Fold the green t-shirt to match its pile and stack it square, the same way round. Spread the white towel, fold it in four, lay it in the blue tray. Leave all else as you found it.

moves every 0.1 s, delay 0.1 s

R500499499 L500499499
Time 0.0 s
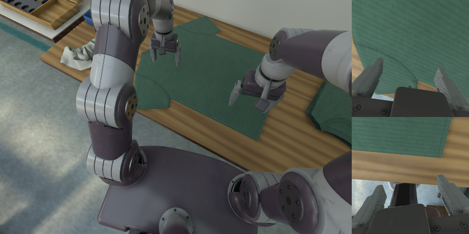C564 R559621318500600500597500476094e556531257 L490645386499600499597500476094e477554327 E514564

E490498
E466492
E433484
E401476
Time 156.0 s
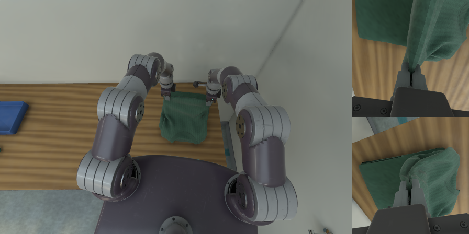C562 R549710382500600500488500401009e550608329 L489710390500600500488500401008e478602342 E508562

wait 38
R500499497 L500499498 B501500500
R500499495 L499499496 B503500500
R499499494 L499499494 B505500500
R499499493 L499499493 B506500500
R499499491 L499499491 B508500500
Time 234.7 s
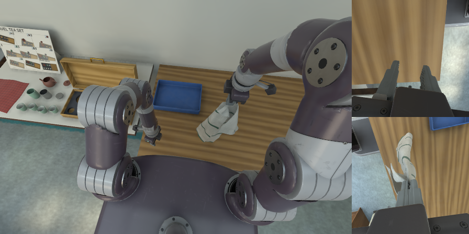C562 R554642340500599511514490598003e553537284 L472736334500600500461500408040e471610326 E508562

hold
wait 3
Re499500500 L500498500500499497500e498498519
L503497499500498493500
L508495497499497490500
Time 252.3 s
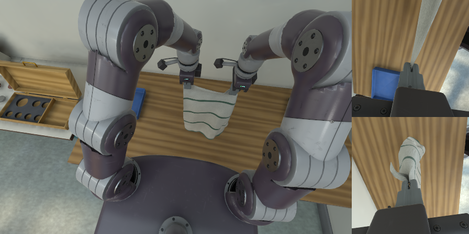C562 R559642352501600509486509401002e555541294 L513642359505600507487508401002e482544306 E508562

hold
hold
hold
hold
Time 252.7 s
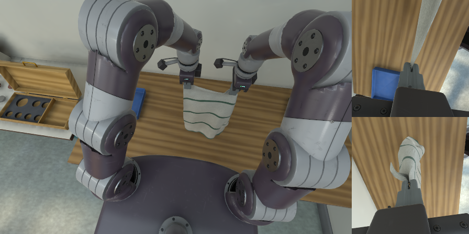C562 R559642352501600509486509401002e555541293 L513642359505600507487508401002e482544306 E508562

hold
hold
hold
hold
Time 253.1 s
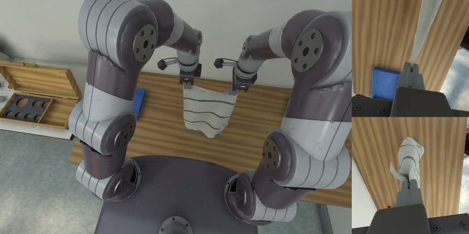C562 R559642352501600509486509401002e555541293 L513642359505600507487508401002e482544306 E508562

hold
hold
hold
hold
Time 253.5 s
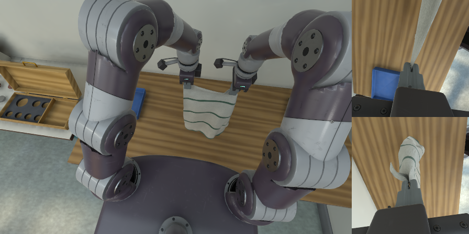C562 R559642352501600509486509401002e555541293 L513642359505600507487508401002e482544306 E508562

hold
hold
R499499503503500500500 L498499503502500499500
R498499509506500500500 L497499509505500497500
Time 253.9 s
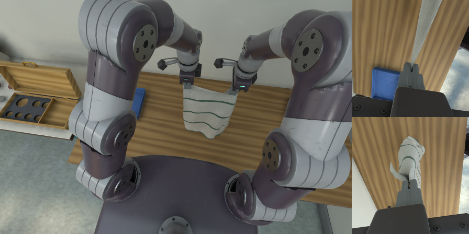C562 R559642353501599511486511401002e555541293 L513642359505599509487509401002e481543306 E508562

R497500516507500499500 L496500517506500497500
R496501524507501499500 L495501525507501498500
R495502532507501500500 L494502533507500498500
R495503537507500500500 L493502539507500498500
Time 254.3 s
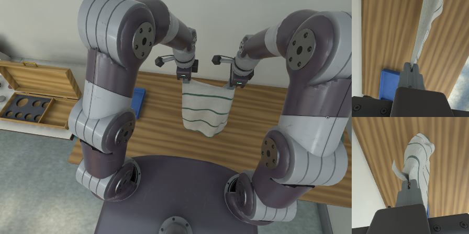C562 R557643364501598520486520403002e554544298 L511643370509598518487519403002e481545310 E508562

R495503541507500500500 L492503542507500498500
R495502543507500500500 L492503544508500499500
R494503544508500500500 L492502545508500499500
R494503543508500500500 L492503544508500499500
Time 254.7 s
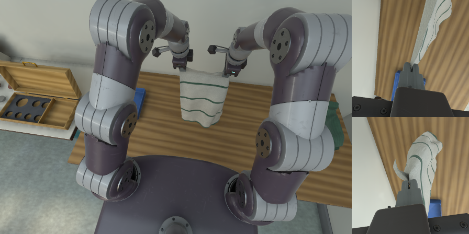C562 R555644379501596528486527405002e554549305 L508644386511596525487527405002e480550316 E508562

R495504542508501501500 L492503543508500500500
R496504539508501501500 L492504540508500500500
R497504534508500500500 L493504535508500500500
R497505527508500500500 L494504528508500499500
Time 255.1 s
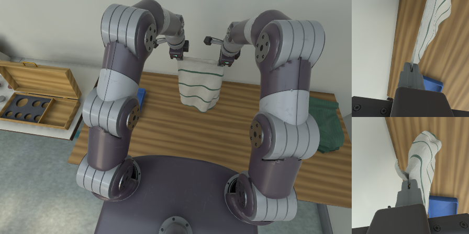C562 R553646397500593537485537408002e553557314 L505647405513593535487536408002e479558326 E508562

R498505519508500500500 L496504519508500499500
R499504511507500500500 L497505511507499500500
R500506501503500500500 L497506502
R500508493499501500500 L498508495500500501500
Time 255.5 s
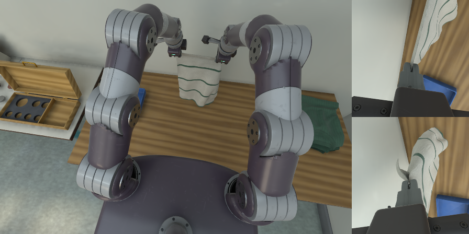C562 R552649405499589546485545412002e552562318 L504649412513589544488545412002e479562329 E508562

R499511488497501500500 L497510489497500501500
R499512484496500500500 L497512484496500501500
R498514479496500500500 L496514480497500501500
R498515476496500500500 L495515477497500501500
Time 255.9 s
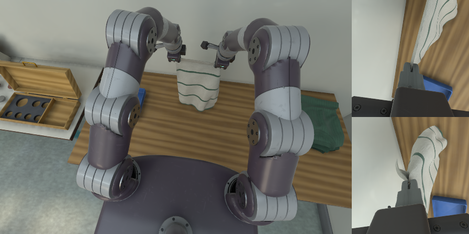C562 R551655399499591542484541410002e552562318 L503655406513591540487541410002e479562329 E508562

R497515475496500500500 L495515475496500501500
R497516474496500500500 L495516474496500502500
R498517474496500499500 L495517474496500502500
R498517472495500499500 L495518473496499501500
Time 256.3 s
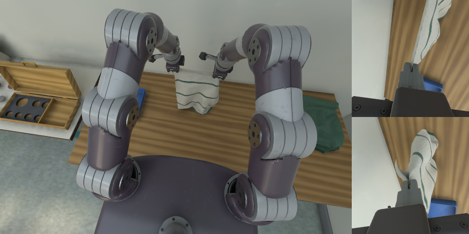C562 R549662391498593538484537408002e551562318 L501662398512593536486537408002e479562328 E508562

R497518470495500500500 L494518471495499501500
R496519467495500500500 L494519468495500502500
R496519466495500500500 L494519466495500502500
R496519465495500500500 L493520466495500502500
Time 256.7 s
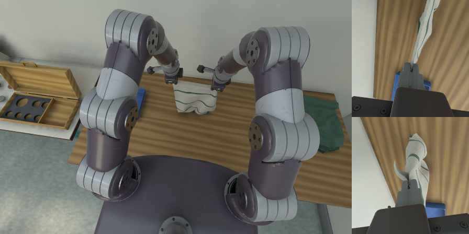C562 R547670378498595531484531406002e550561316 L500670386510595529486531406002e480561327 E508562

R496520465495500500500 L493520467495500502500
R496521467495500500500 L494521468495500502500
R497523468495500500500 L494523467496500501500
R497525466496500500500 L493526466497500501500
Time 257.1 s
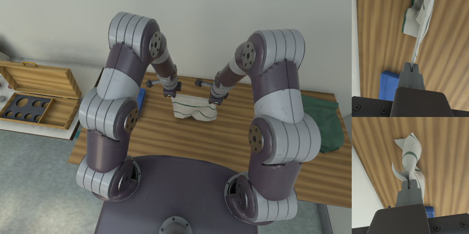C562 R545679365498597525484524404002e549563316 L498679372508597523485524404002e481562327 E508562

R496527465497500500500 L493527466498500501500
R496528465497500500500e497508502 L493528466498500501500e508514509
R497527466497500500500 L493528467497500501500
R497525470497500500500 L494525471497500501500
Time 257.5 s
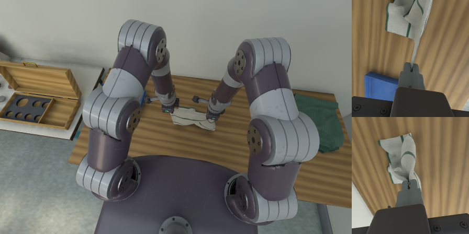C562 R543692351498598521485520403002e547569318 L495692359508598520485521403002e484568329 E508562

R498519477 L495519478497500501500
R500512484498500500500 L496512485498500501500
R501505491 L497505491
hold
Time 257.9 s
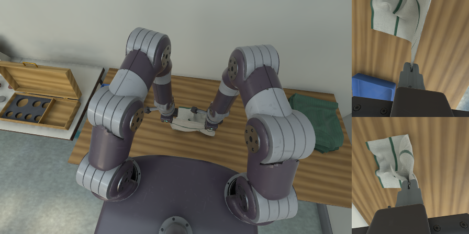C562 R542699343497598518485517403002e545574320 L494699351507598516485517403002e486574331 E508562

R501500497499501499500
hold
hold
R502499498
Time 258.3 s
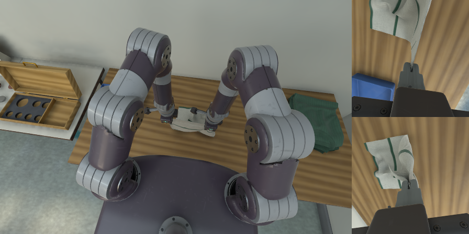C562 R542700343498598518484517403002e544575320 L494699350507598516485517403002e486574332 E508562

hold
hold
hold
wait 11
R501502494 L498503495
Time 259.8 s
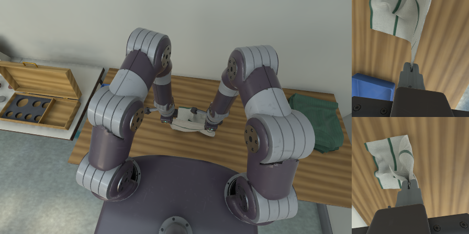C562 R542700343497598518484517403002e545575320 L494699350507598516485517403002e486574331 E508562

R500506490 L497507490
R499511484 L496511485
R499516480500500500500 L496515481
R498518477 L495518478
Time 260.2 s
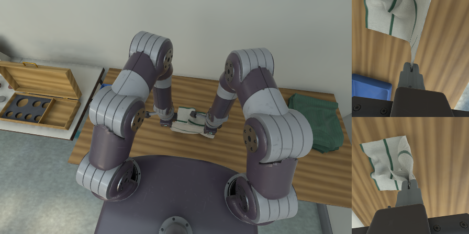C562 R541703339497598518484517403002e544577320 L493703346507598516485517403002e487577332 E508562

R498519476499500500500 L495519477
R498520476 L495520477499500500500
R498522476499500500500 L495522477
R498523476 L495524476
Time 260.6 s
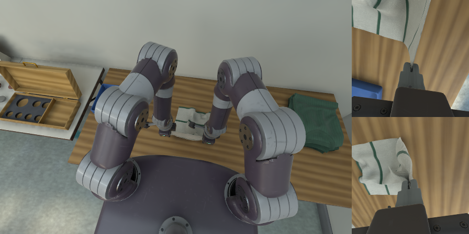C562 R539714329496598517484516403002e540588323 L492714336508598515485516403002e491588334 E508562

R498525475499500500500 L494525475499500501500
R498526473 L494526474
R498526473499500500500 L495527475
R498526475499500500500 L494526476499499500500
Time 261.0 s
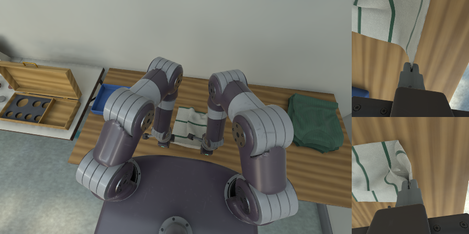C562 R538724320496599516484516402002e537598323 L490724327508599514485515402002e494598334 E508562

R499526476 L494526476
R499525476499500500500 L495526477499500500500
R498525476498501500500 L495525477499500501500
R499524477 L495524478499500501500e485515457
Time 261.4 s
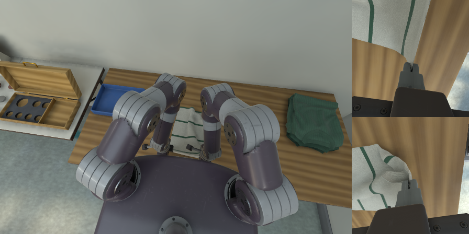C562 R537735311495599515484514402002e533611322 L489735318509599513485514402002e497613332 E508562

R499523478499500500500 L494523479
R499521479499500500500 L493523477498500501500
R499519481 L494519480
R500516484498500499500 L496516485
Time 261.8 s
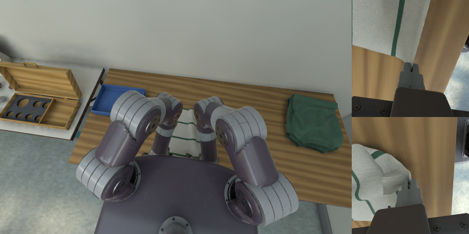C562 R535746303494599514484513402002e530624319 L488746311508599512485513402002e495622321 E508562

R501514487 L497514488
R502512488499500500500 L497512489500500500500
R502510488 L496510489
R501507490 L497508491e499508493
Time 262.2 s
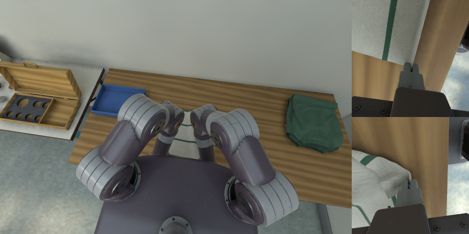C562 R535752299493599513484512402002e527631315 L487752306509599512485513402002e496629317 E508562

R501505492 L497505493e498504493
L497502496e498501497
Le498500499
hold
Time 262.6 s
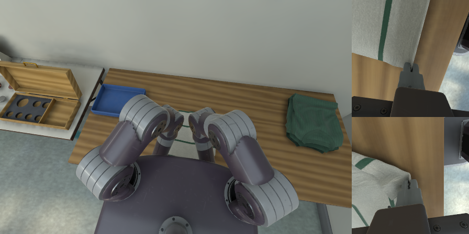C562 R534754297493599513484512402002e526634314 L487754304509599512485513402002e496631314 E508562

hold
hold
hold
R503501497499500499510
hold
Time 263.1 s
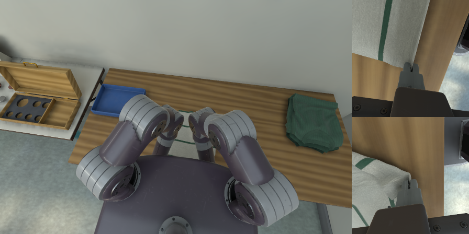C562 R534754297493599513484512402002e526634314 L487754304509599511485513402002e495631314 E508562

R503501499499500499500
R503501500499500499500
R505501499499500499500
R508500498499500498500
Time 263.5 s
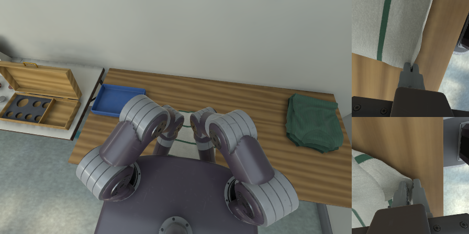C562 R536755297495599511484510402012e528635315 L486754304508599511485513402002e496631314 E508562

R513500497499500498500
R515500497499500498500
R516500497
R516500497499500499500
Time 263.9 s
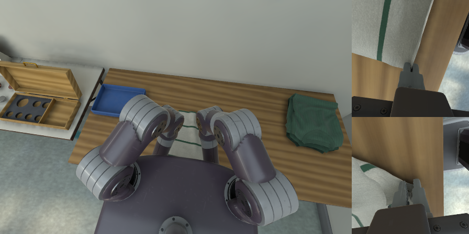C562 R541755296497599510485509402012e533635317 L486754304508599511485513402002e496631314 E508562

R515500497499501499500
R514500496499500499500
R514500496499500498500
R514500496
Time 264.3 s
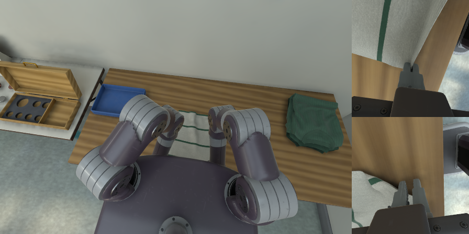C562 R547755295498600508485508402012e544636319 L486754304508599511485513402002e495631314 E508562

R513500496
R511500496500500499500
R508499496
R506499497499500499500
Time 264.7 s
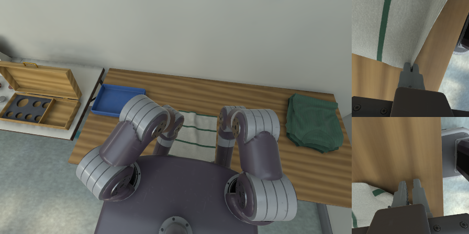C562 R553755293500600508484507401012e553636319 L486754304508599511485513402002e495631314 E508562

hold
hold
hold
hold
